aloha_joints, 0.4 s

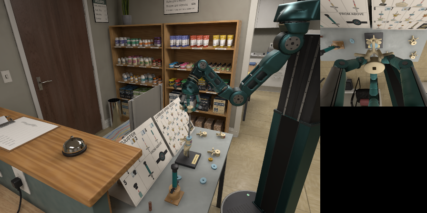R joints 32 29 108 28 -104 149, 490 -194 359, 0 0 -100, -97 -24 0, 35, tips 0 -25 152, 24 14 152, -22 12 152. Torso joints 833. Base. Camera 966 709 780, -29 -88 -37, -95 32 -3
[0.555, 0.501, 1.876, 0.495, -1.814, 2.604, 0.24, 0.000, -0.025, 0.152, 0.024, 0.014, 0.152, -0.022, 0.012, 0.152, 0.833, 0.000, 0.000, 0.000]

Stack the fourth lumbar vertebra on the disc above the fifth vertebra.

[0.554, 0.486, 1.867, 0.492, -1.794, 2.594, 0.14, 0.000, -0.013, 0.147, 0.008, 0.005, 0.144, -0.006, 0.003, 0.145, 0.833, 0.000, 0.000, 0.000]
